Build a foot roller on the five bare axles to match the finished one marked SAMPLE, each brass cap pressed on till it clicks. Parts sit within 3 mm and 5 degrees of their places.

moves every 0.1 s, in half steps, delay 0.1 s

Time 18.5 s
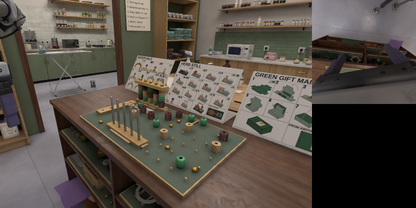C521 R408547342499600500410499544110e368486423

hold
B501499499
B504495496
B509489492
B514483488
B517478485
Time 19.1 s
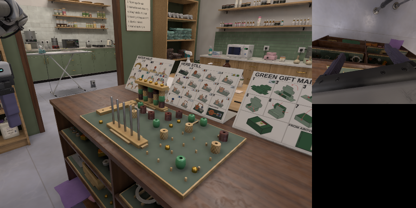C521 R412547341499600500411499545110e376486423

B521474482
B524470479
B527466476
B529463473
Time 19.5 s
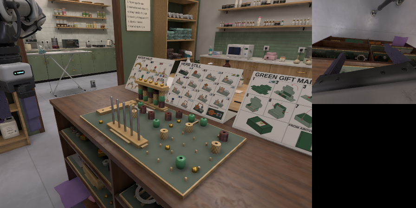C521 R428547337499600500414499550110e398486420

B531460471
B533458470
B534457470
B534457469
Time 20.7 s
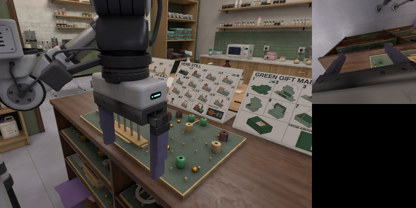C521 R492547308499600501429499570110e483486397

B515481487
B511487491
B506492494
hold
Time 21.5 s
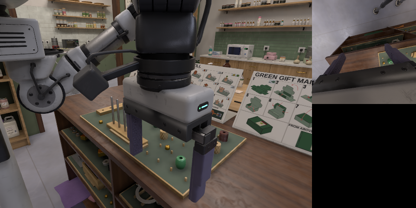C521 R501547302499600500432499573110e493486392

hold
hold
R511506518498496502460e509524520
R522514539496494504460e518552545
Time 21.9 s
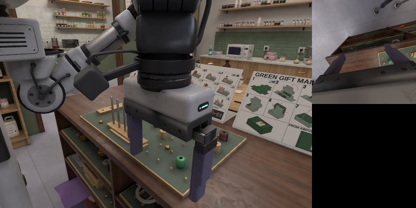C521 R501548303499600500431499573110e494488394

R538524562494490506460e523584569
R547530578494486508500e521606581
R553532586492484508460e501592586
R552532588492484508468
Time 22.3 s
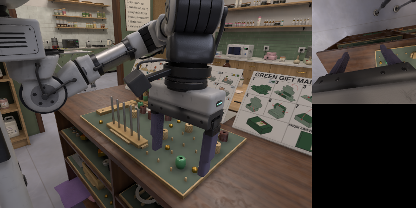C521 R511554319494600494425500566073e497507411

R552532588492484506500
R553532586492484506500e461530570
R555532586492484508500e459524562
R554532588492484508500
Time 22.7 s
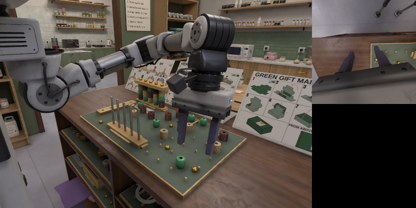C521 R523560338490599486417499556055e489515426

R554532588492484506500
R552532588492484504500
R553532586490484504500
R555532586490484506500
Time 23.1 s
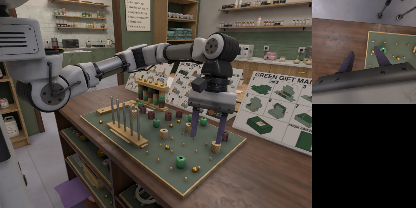C521 R534567357488597477411500546055e481524436

R555532586490484506500
R553532586490484504500
R553532586490484504500
R554532588490484504500
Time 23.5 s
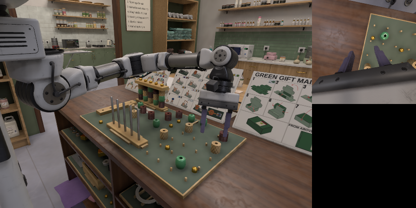C521 R546574375488594468406500535055e477531441

R555532586490484504500
R555532586490484502500
R555532586490484502500
R555530584490484502500
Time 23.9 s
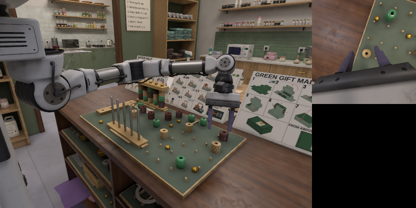C521 R558581394490590458403500523055e477538441

R555530582490486502500
R551530580492486502500
R541524564494488502500
R528516543496492500500
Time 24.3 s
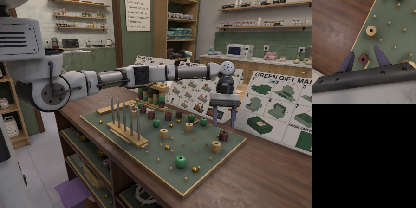C521 R569587411493587451401499513055e483541436

R515506521
R506502506500498498500
R502500500
hold
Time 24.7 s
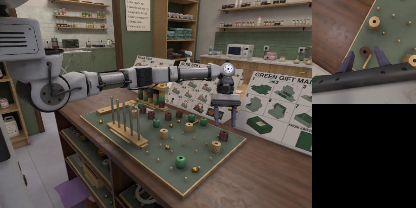C521 R571588414494586450401500511055e484542435

R500502498
R500518494
R500538490
R500550490
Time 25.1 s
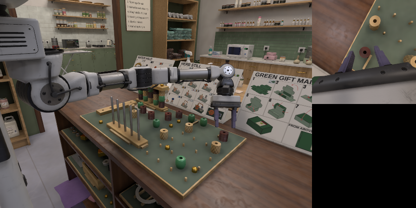C521 R571592413494587450401500511055e484544435

R500548494500500500466
R500534498
R500518500
hold
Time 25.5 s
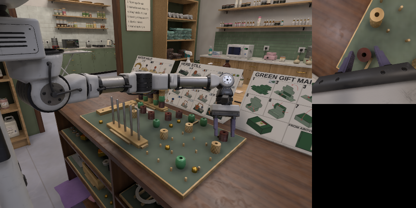C521 R571599412494586450401500511043e484547434

hold
hold
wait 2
R498480502
R490458504500502500500
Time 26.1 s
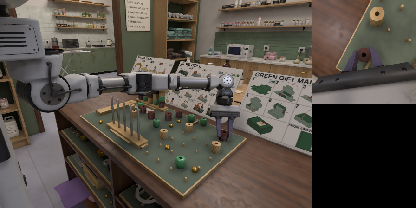C521 R571599412494587450401500511034e484547435

R462444510500506500500
R431442515500512502500
R411446520498514502500
R405450522498516500500
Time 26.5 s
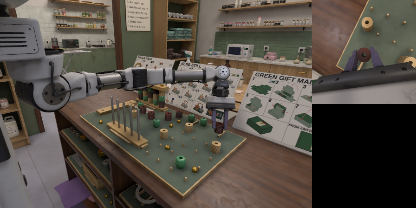C521 R561588414492587451401500517034e473542444

R401454524500516500500
R399458524500516502500
R399460524498516502500e420480537
R399462524498518502500
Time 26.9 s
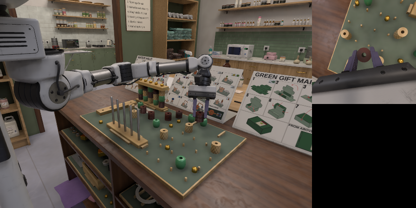C521 R539578419487587452404501528034e455539453

R397462524500518502500
R399464524500518502500e413432521
R399466526500518502500e407410514
R395466526500516502500e410426506
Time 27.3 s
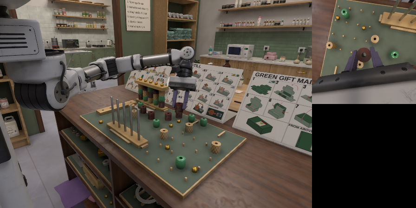C521 R518571425480587455408500540034e437527458

R395470526498516500500e408442500
R397472526498516502500e410446494
R397472526498518502500e412464492
R395474526500518500500e413462484
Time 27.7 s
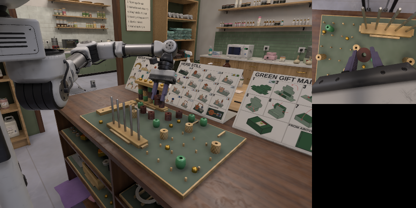C521 R495564430475587457414500551034e417517457

R395476526500518500500e411454476
R393478526500518502500e413468474
R393480526500518502500e415490477
R393484528500518502500e413478466
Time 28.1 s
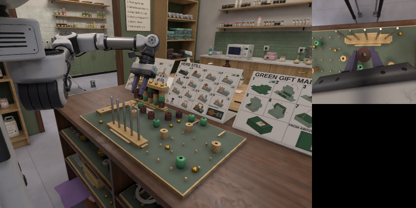C521 R473560436470587461421500561034e398511452

R395490528500518502500e420466459
R399494526500516502500e422480459
R419498521500512500500e439500470
R445500514498508500500e459506480
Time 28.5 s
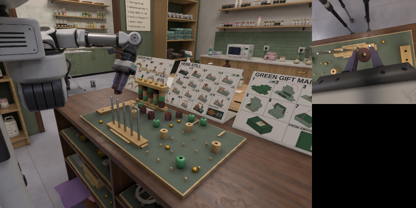C521 R451558441465587465429500570034e381507444

R474500507500506502500
R492500502
R500500500500500500500
hold
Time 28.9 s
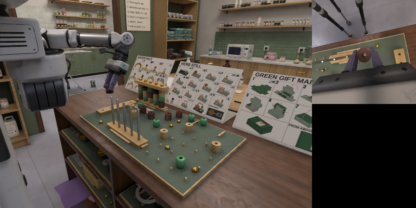C521 R446558443463586466431500573034e379507443

hold
R506500492
R513502482
R513504482
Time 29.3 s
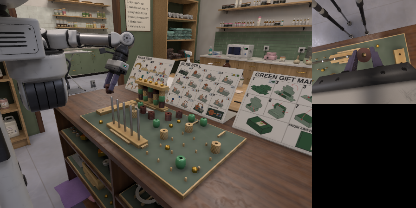C521 R446558441464587465431500572034e379507443

R508506488
R504514494
R502522498
R500532500
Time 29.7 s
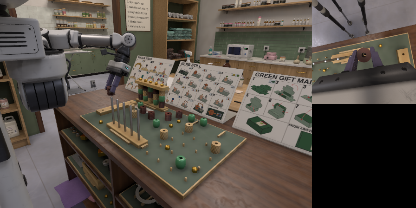C521 R448560439464586465431500572034e380509444

R500542500
R500560500e502510504
R500576500e508496502
R500582500e508508506
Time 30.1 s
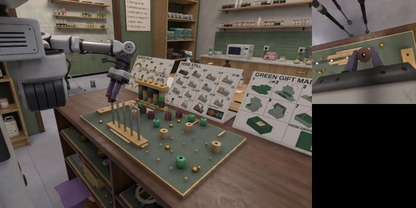C521 R448571439463586465431500572034e381511445

R500582500e506530512
R500578500e503540514
R500572500e506536512
R500554500e504528508
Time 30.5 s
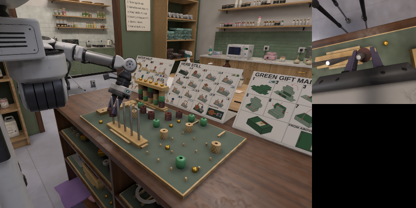C521 R448589439464586465431500572034e382518448

R500532500502500500514
R500514500
R500504500
hold
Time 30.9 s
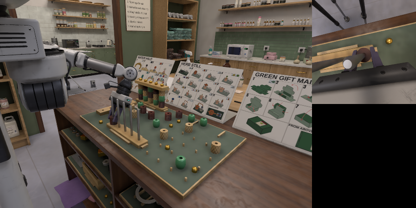C521 R448595439463587466431500572044e383521449

hold
hold
R512486512
R527472523
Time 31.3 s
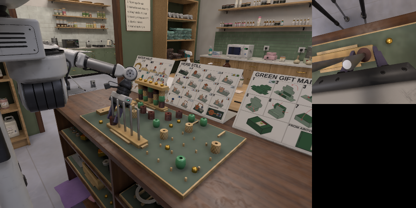C521 R449594440464587466431500572048e383520449

R547464526
R565468525500500500508
R586482511
R602496500
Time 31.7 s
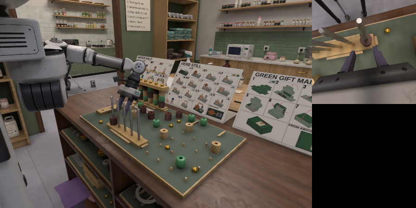C521 R463588445463587466431500572048e396519454

R608502492
R608502492
R608502492e604510512
R604502492e600506504
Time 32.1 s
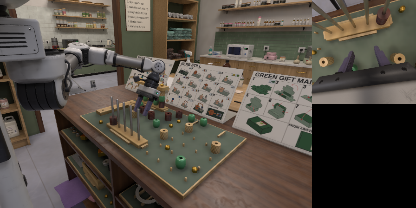C521 R486588443463586466431499572056e419522458

R582502495
R556502496
R528500499500500498500
hold
